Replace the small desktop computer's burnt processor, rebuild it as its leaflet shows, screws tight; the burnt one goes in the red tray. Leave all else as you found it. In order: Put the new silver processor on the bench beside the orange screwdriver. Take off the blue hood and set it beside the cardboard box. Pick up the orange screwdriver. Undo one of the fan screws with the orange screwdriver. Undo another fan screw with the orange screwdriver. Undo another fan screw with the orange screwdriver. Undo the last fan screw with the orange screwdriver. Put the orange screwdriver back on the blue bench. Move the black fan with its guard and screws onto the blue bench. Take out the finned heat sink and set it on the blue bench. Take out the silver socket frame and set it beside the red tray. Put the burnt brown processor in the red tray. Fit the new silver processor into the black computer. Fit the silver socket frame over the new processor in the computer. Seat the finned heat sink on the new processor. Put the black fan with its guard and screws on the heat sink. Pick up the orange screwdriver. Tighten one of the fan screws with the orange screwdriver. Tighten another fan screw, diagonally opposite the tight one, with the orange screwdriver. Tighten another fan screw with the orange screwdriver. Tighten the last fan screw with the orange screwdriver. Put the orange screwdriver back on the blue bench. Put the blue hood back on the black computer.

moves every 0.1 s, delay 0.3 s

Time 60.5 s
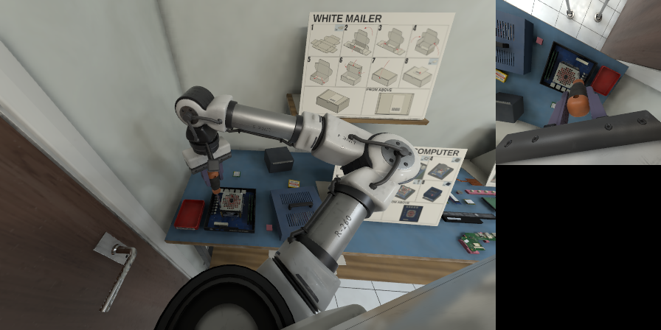C545 R475599328500600500412500452031e560555302 E484545

R499500500501560500500e500501501
R498499501501560500500e499501502
R498499501501559501500e499499501
R499500501500560501500e500503502
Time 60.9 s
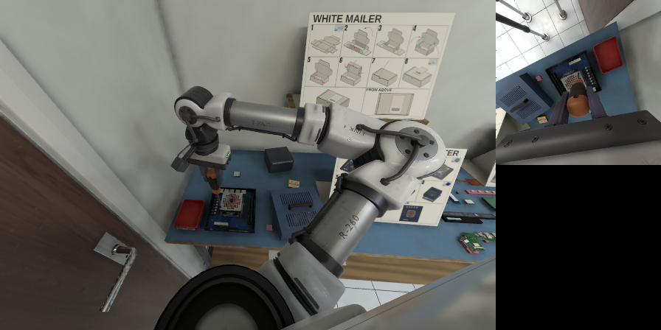C545 R474599328500600500407500536031e559546298 E484545

R500500501500560500500e500500500
R500500501500560500500e499500501
R500500501501560500500e500499500
R500500501501560500500e500498499
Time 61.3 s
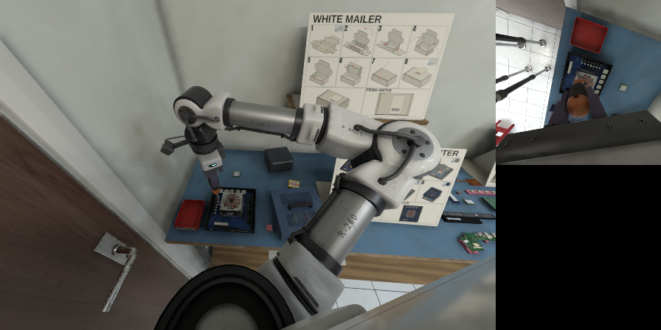C545 R474599328500600500467500594031e559547299 E484545

R501500501501560500500e500503501
R501499501501560500500e501502500
R501500501500560500500e501500499
R502500501500560500500e500499499
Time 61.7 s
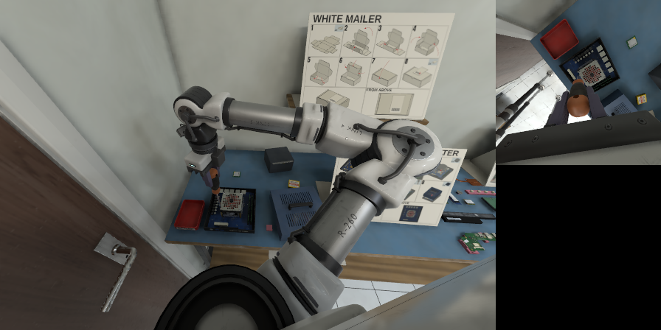C545 R474599329500600500550500587031e559546299 E484545

R501500500501560500500e501497498
R501499500501560500500e501500499
R501499500501560500500e501502500
R501500500500556500500e501503501
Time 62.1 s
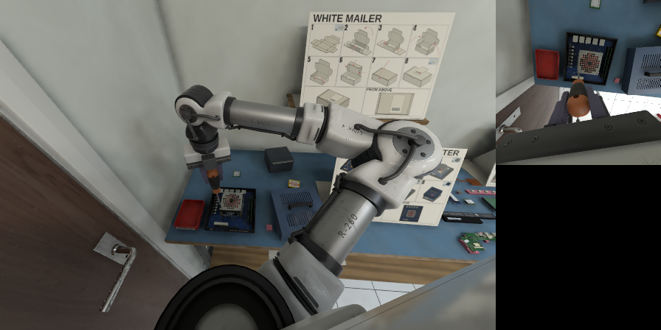C545 R475599329500600500598500518031e559547299 E484545

R501504500500536500500
R500507500500510500500
R499505500500478500500
R499502500499454500500
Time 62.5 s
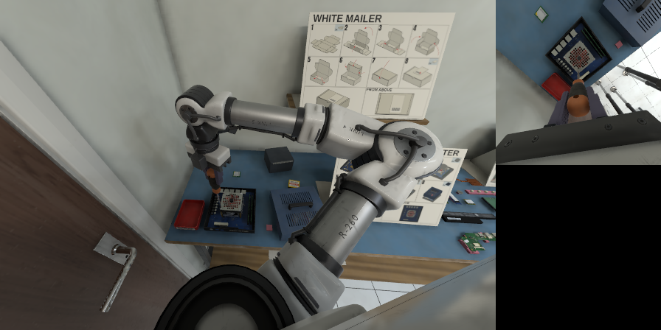C545 R475599329500600500581500441031e559547299 E484545

R499502500499442500500e501521510
R499502500499440500500
R499502499499440500500e500512505
R499502499499440500500e501509503
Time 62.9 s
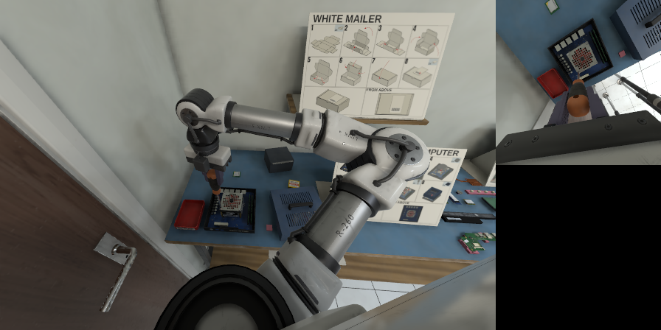C545 R475600329500600500597500475031e559551301 E484545

R499502499499439500500e500503501
R499502499499439500500e499503502
R500502499499439500500e499497499
R500502499499439500500e500503501
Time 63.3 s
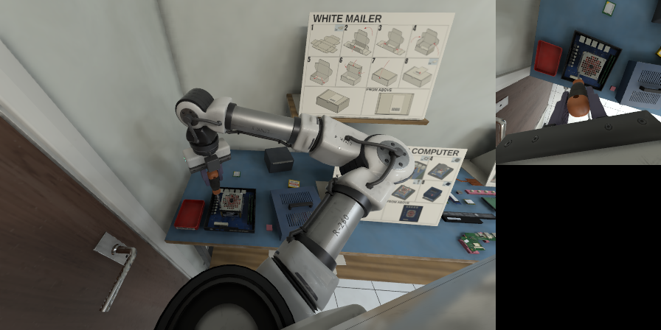C545 R474600329500600500582500557031e559556304 E484545

R500502499499439499500e500500500
R500502498499440499500e500501501
R501502498499440499500e501499499
R501502499499439500500e501497498
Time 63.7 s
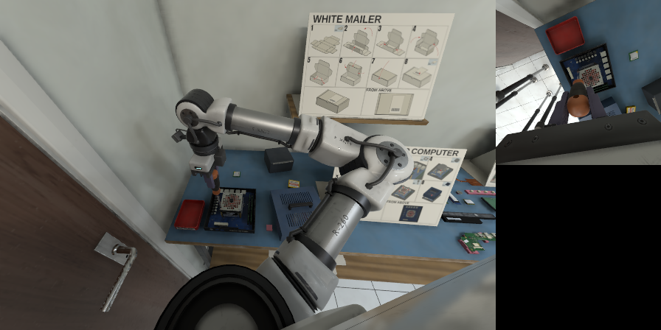C545 R474600329500600500509500600031e559557304 E484545

R501502499499439500500e501501499
R501502499499440499500e500500500
R501502499500440499500e500504501
R501502500499439500500e501498498
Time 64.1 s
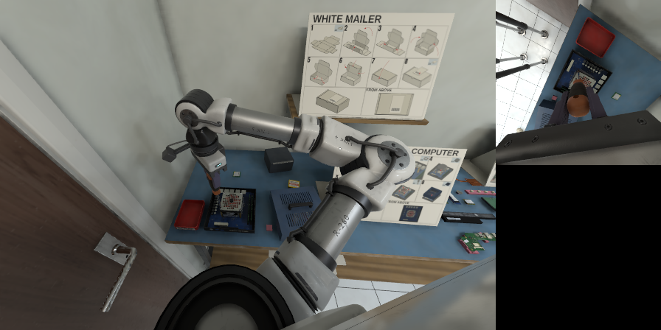C545 R474600328500600500430500571031e559557303 E484545

R502502500499439500500e501501499
R502502500499440500500e501499498
R501502500500440499500
R501502501499443499500e499516507
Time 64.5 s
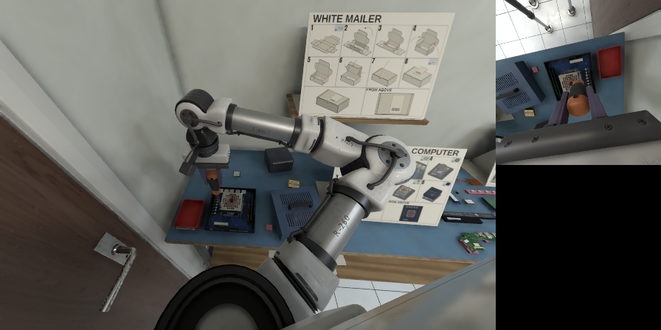C545 R474600328500600500400500492031e559557303 E484545

R501502501499463500500
R501502501500485500500
hold
hold
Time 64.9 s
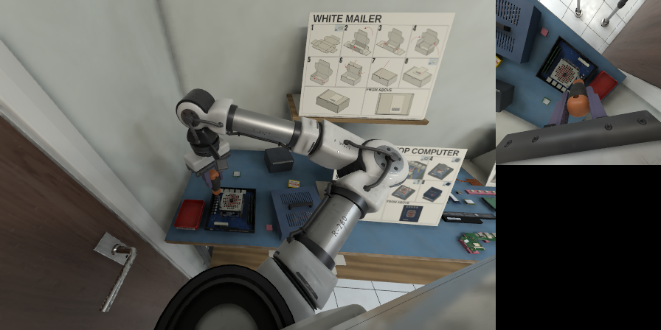C545 R475600328500600500437500423031e560560304 E484545

R499498500
R499495500500504500500
R499495499500524500500
R499497499500546500500
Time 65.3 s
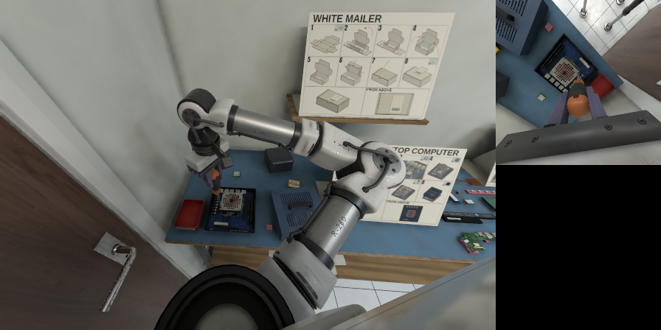C545 R475600328500600500441500419031e560561305 E484545

R499499499500558500500
R499499499501560500500e500469486
R499500500501560500500
R499499500501560501500e499486493
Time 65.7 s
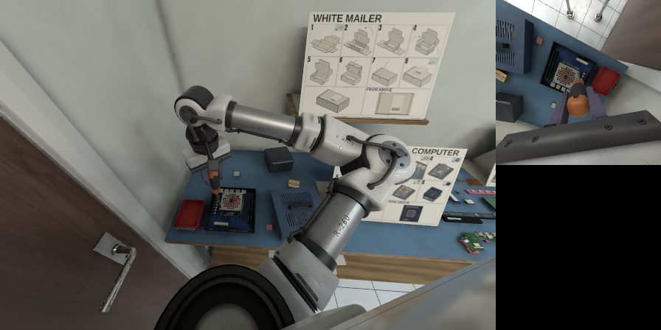C545 R475598328500600500412500452031e559556303 E484545

R499500501501560501500e500502501
R499500501500559501500e499500500
R499500501500559500500e499500501
R499499501501560500500e500504503
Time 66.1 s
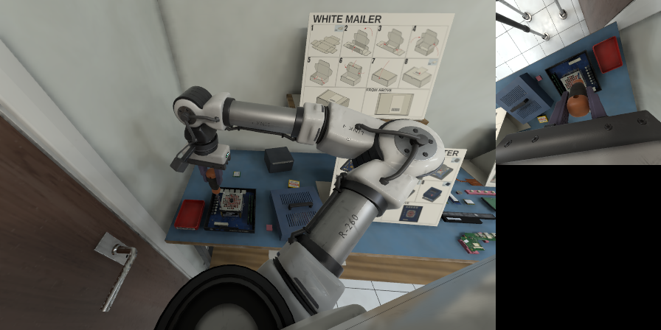C545 R474599328500600500407500536031e559546299 E484545

R499499501501560500500e500500501
R500500501501560500500e500499500
R500500501501560500500e501497498
R500500501501560501500e500501500
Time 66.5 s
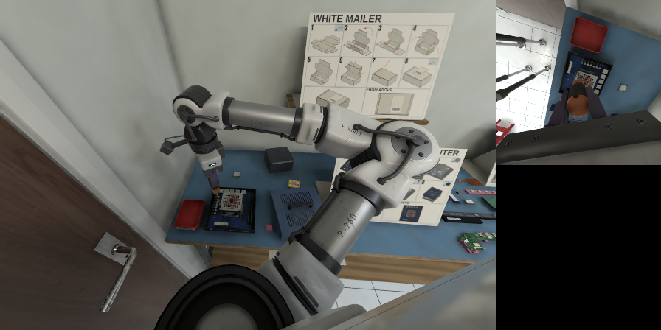C545 R474599328500600500466500594031e559547300 E484545

R501500502500560501500e501504501
R501500501500560500500e500500500
R501500501500560500500e500500500
R501499500501560500500e500498498
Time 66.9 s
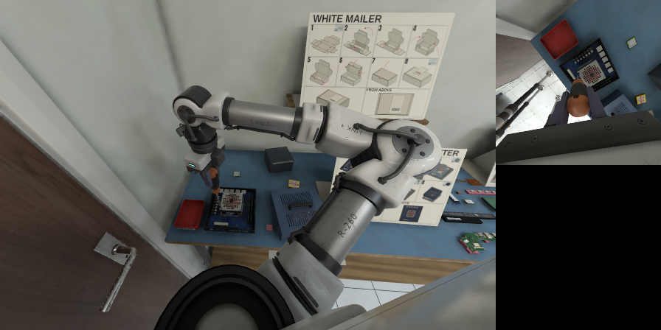C545 R474599329500600500550500587031e558546299 E484545

R502499500501560500500e501499498
R502500500500560500500e500499499
R501500500500560500500e501499499
R501501500500556500500e501504501
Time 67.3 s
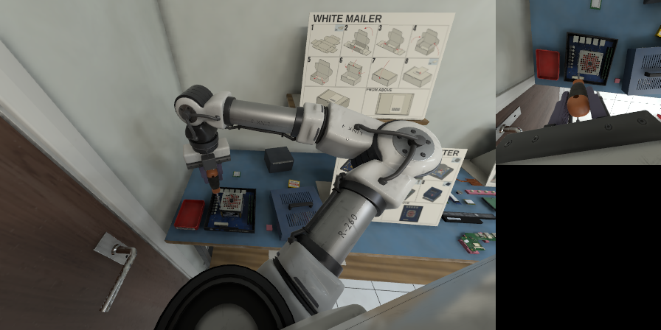C545 R474598329500600500598500518031e559547299 E484545

R501504499501536500500e501507502
R500506500500510500500
R499505500500479500500
R499502500499454500500e500514508
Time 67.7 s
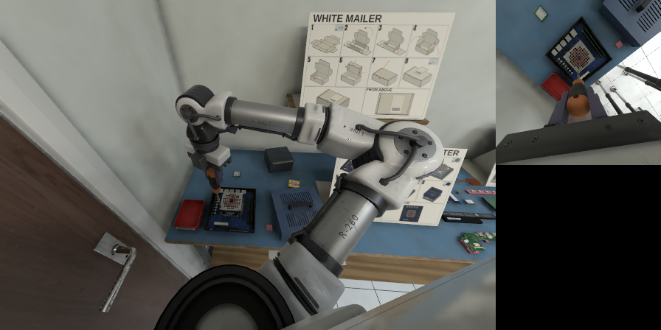C545 R475599329500600500581500441031e559547299 E484545

R499502500499442500500
R499502500499440500500
R499502500499440500500e499511505
R499502500499439500500e499507503
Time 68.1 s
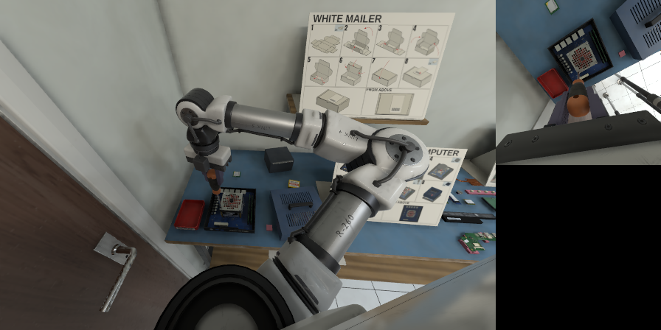C545 R475600329500600500597500475031e559551301 E484545

R499502499499439500500e500500500
R499502499499439500500e499500501
R499502499499440500500e500499500
R499502498499440500500e500503501
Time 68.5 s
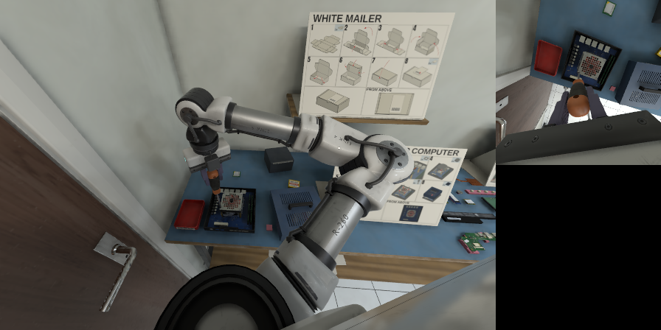C545 R474600329500600500582500558031e559556304 E484545

R499502498499439500500e500503501
R500502498499439500500e500499499
R500502499499439500500e501502500
R501502498499439500500e501499498
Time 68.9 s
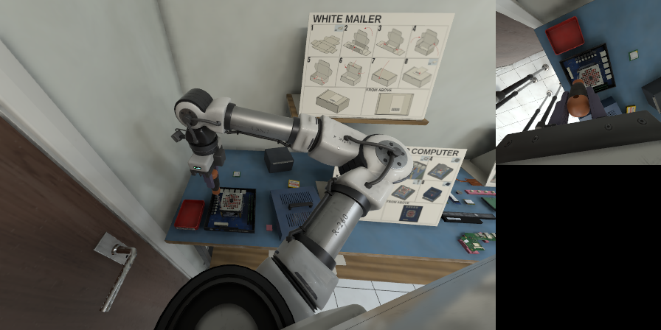C545 R474600329500600500509500600031e559556304 E484545

R501502499499439500500e501503500
R501502499499440500500e501500499
R501502499499440499500e500503501
R501502499499439500500e501499498
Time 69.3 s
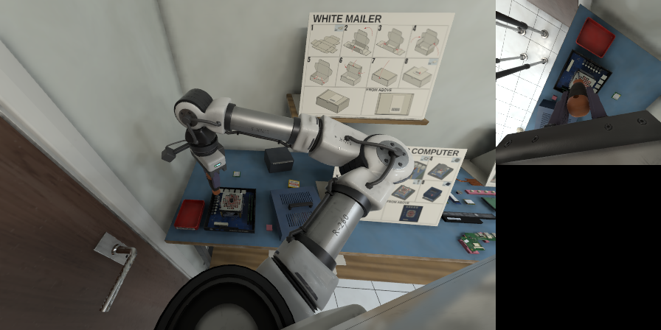C545 R474600328500600500430500571031e559556304 E484545

R501502500499439500500e501499498
R501502500499439500500e501500499
R501502500499440500500
R501502501499444500500
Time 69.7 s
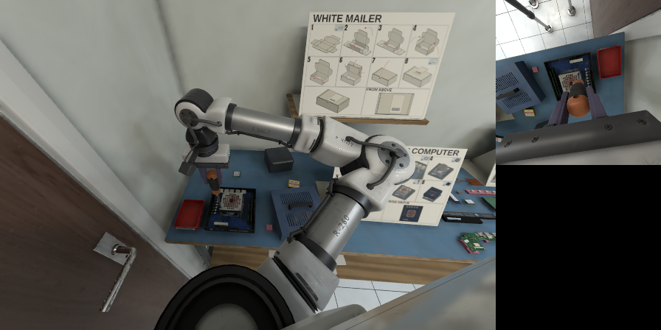C545 R474600328500600500400500492031e559557303 E484545

R501502501499463500500
hold
R500502499500497500500
hold
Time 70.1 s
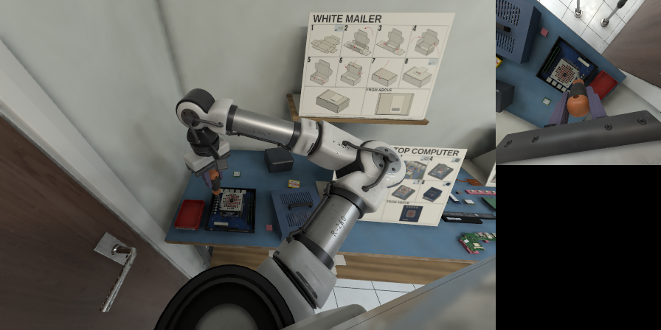C545 R475600328500600500436500423031e559561305 E484545

R500501500
R500498500
R500495500500504500500
R500495500500524500500e501484494
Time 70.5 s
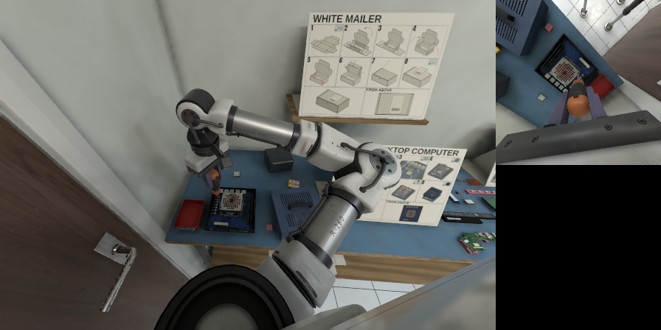C545 R475600328500600500441500419031e559563306 E484545

R500497500500546500500e502474489
R499499499501558500500
R498499499501559501500
R498500500501560501500
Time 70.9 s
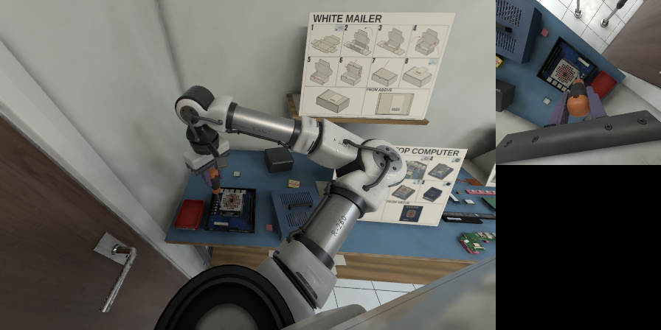C545 R475599328500600500424500435031e559560305 E484545

R499500501500560501500e499484492
R499500501500560500500e499495499
R499500501500560500500e499499501
R499499501501560500500e499501502
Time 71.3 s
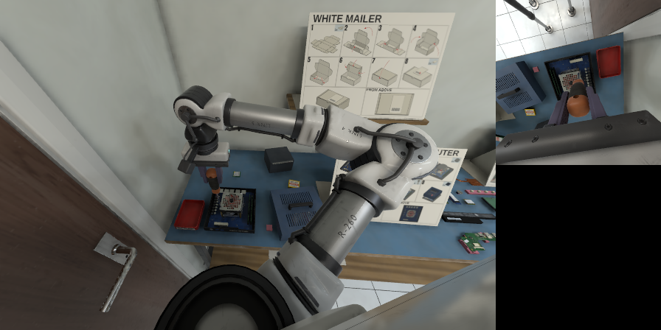C545 R474599328500600500401500515031e559548300 E484545

R499499501501560500500e500501501
R499500501501559500500e500501501
R500500501501560500500e500501500
R500500501501560500500e500498499
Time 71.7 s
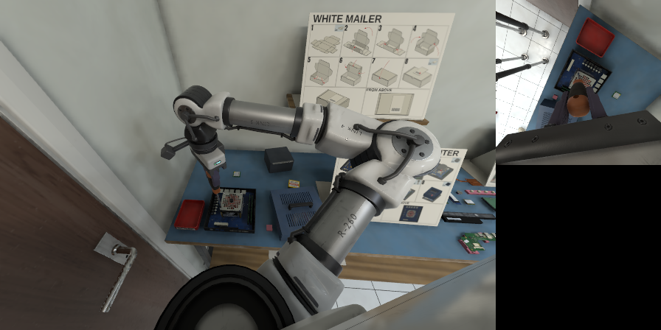C545 R474599328500600500447500585031e559547299 E484545

R501499501501560501500e500500499
R501500501501560501500e501497497
R501500501500560500500e500500500
R501500501500560500500e500504502
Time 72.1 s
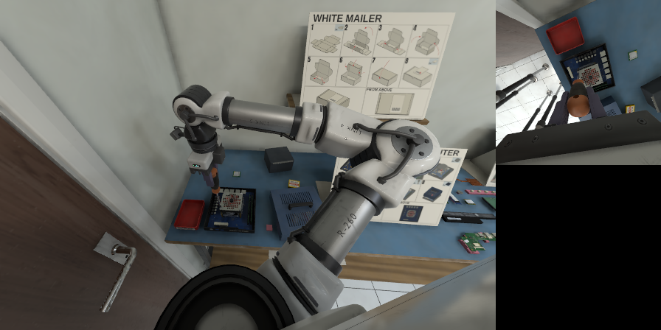C545 R474599329500600500530500595031e558547299 E484545

R501500501500560500500e501500499
R502500500501560500500e501500499
R502499500501560500500e501498498
R501500499501560500500e501499499
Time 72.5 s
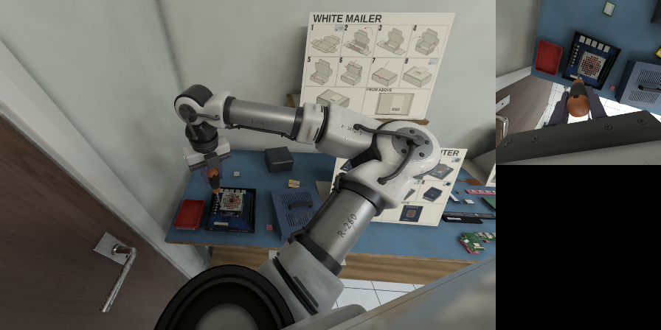C545 R474598329500600500592500539031e559547299 E484545

R501500500500556500500e500497498
R500503500500536500500
R500506500500510500500e501505502
R500505500500478500500
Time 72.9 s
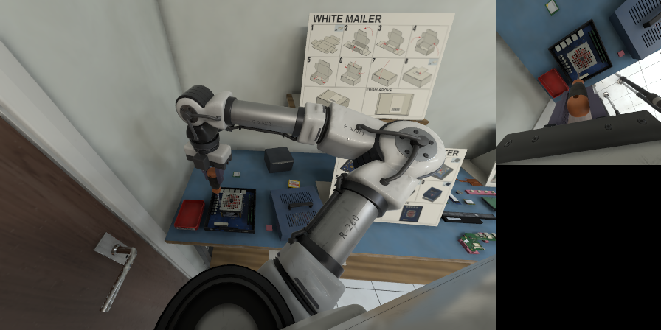C545 R475599329500600500589500455031e559547299 E484545

R499503500499454500500
R499502501499442500500
R499502500499439500500
R499502500499439500500e500511505
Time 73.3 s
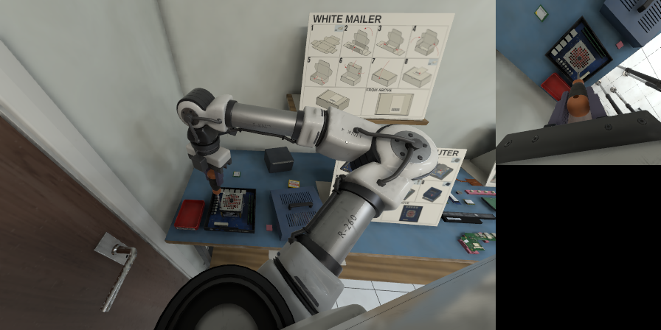C545 R475600329500600500590500456031e559549300 E484545

R499502499500439500500e500498499
R499502499500440500500e500501500
R499502499499439500500e499501501
R499502500499439499500e500503502
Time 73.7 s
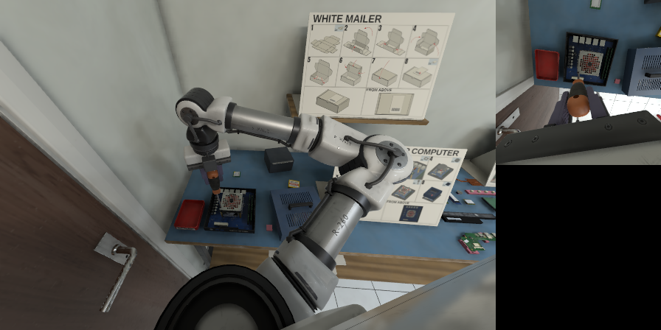C545 R474600329500600500592500539031e559557304 E484545

R500502499499439500500e500498499
R500502499500439500500e499503501
R500502499500439500500e500500499
R500502499500439499500e500502501
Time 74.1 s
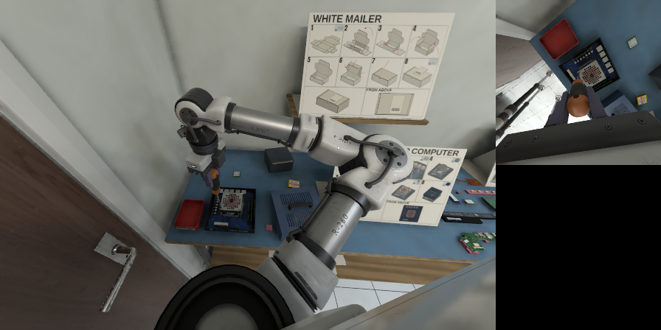C545 R474600329500600500530500595031e559557304 E484545

R500502499499439499500e501498499
R501502499500439500500e501499498
R501502499499439500500e502500498
R501502499500439500500e501501499
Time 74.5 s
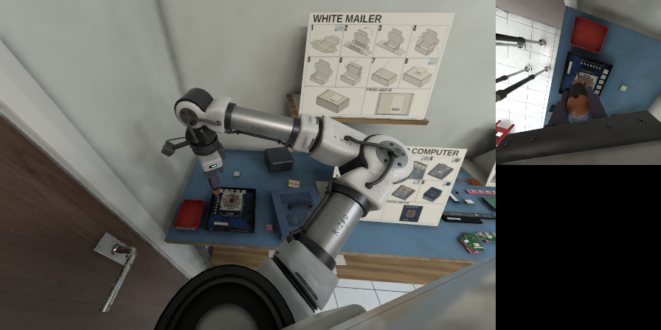C545 R474600328500600500447500585031e559557304 E484545

R501502500500439500500e501503500
R501502500499439500500e501500499
R501502501499439500500e502504500
R501502500500439500500e501502499
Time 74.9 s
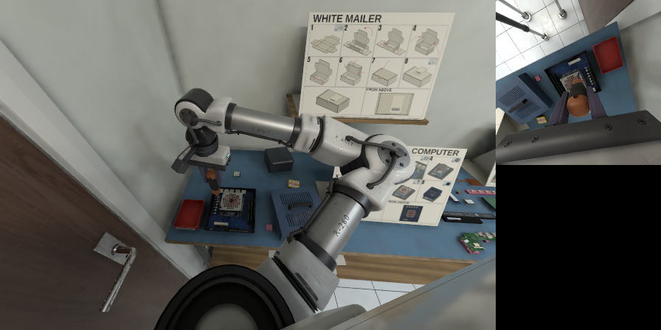C545 R474600328500600500401500514031e559556303 E484545

R501502501500443500500e501503500
R501502501500464500500
R500502501500485500500
R500502500
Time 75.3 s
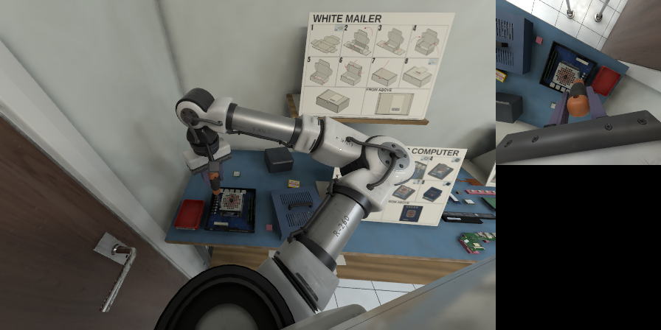C545 R475600328500600500425500434031e559557303 E484545

hold
R500501500
R500498500
R500495500500504500500
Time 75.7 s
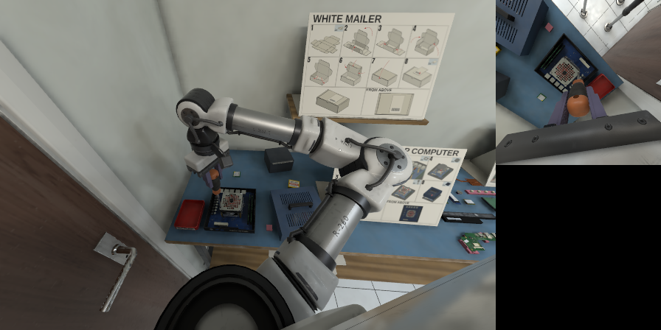C545 R475600328500600500441500419031e559558304 E484545

R500495499500522500500
R499497499500542500500
R499499499501553500500
R499499500501555500500e499471486
R499499500501555501500e499485492
